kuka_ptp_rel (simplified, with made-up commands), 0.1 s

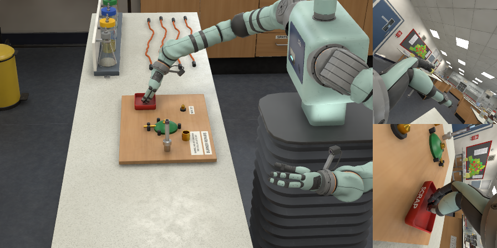R joints 29 60 -38 75 113 -44 -83, 533 -371 42, 48 -13 -87, 26 97 0, 4, tips 13 30 105, 21 46 105, 5 49 105. L joints -54 28 30 129 37 25 77, 233 484 292, 92 -37 11, -32 -90 -30, 81, tips 13 10 103, 18 -89 104, 3 -89 105. Torso joints 324. Base. Camera 556 1698 1145, -7 -86 -51, -100 8 1

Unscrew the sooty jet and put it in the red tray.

R: PTP_REL {A1 0.02, A2 -0.07, A3 0.01, A4 -0.11, A5 0.03, A6 -0.03, A7 -0.08}
R: GRIP(5.8)
R: SET_thumb({thumb_x -0.3, thumb_y -2.2, thumb_z 0.5})
R: SET_index({index_x 0.6, index_y 1.3, index_z 0.4})
R: SET_middle({middle_x 0.0, middle_y 2.0, middle_z 0.5})
